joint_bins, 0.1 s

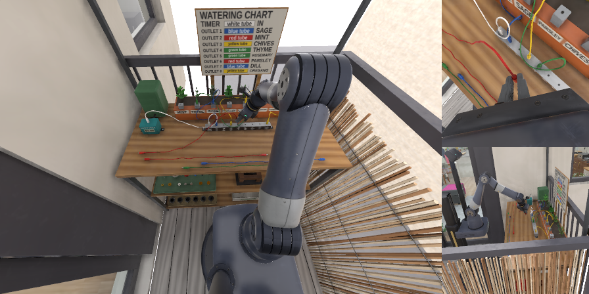R joints 7 37 83 31 53 -83, 582 32 151, 23 38 -89, 86 -52 0, 11. Torso joints 530. Base. Camera 14 150 697, 58 -3 -81, -4 -100 0

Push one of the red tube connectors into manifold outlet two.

123 130 132 150 108 128 0 128 128 128 128
